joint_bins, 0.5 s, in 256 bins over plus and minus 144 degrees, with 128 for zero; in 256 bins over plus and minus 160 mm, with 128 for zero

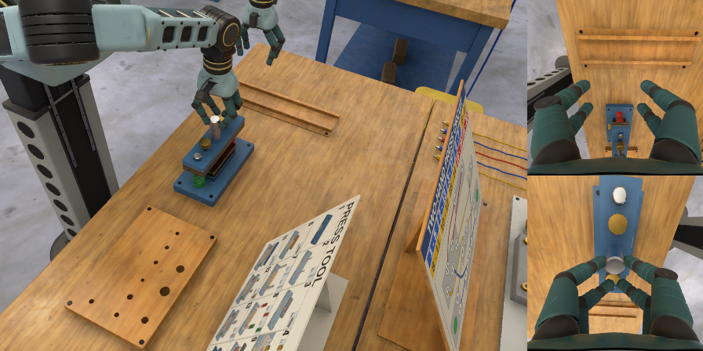R joints 115 9 -115 96 -65 69 71, 417 21 159, 0 0 -100, -100 -10 0, 20, tips 19 -18 131, 19 18 131, -19 10 128, -19 -9 128. L joints 112 70 -106 123 -82 90 52, 398 263 191, 0 0 -100, 100 1 0, 66, tips 19 41 131, 19 -41 131, -19 -41 131, -19 41 131. Torso joints 743. Camera 791 -629 803, -24 62 -74, 90 43 7

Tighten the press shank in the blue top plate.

133 126 121 127 135 124 178 12 128 128 128 128 128 128 128 128 128 128 128 128 128 128 128 128 128 128 128 152 128 128 128 128 128 128 128 128 128 128 128 128 128
